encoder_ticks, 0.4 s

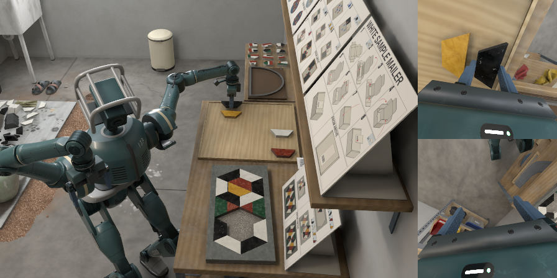R joints -6 137 44 96 -36 108 -142, 320 -266 1161, 0 0 -100, 0 100 0, 110. L joints 78 133 -80 70 97 -94 -20, -20 741 885, -1 -1 -100, -66 75 0, 48. Torso joints 252. Base. Camera 1299 -648 2130, -58 53 -61, 69 72 -3
1974,3611,2551,3143,1637,3275,430,110,2938,3562,1138,2849,3149,973,1817,48,252,0,0,2048

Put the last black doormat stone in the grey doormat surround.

1974,3610,2550,3143,1637,3274,430,110,2920,3584,1203,2992,3167,937,1926,39,252,0,0,2048
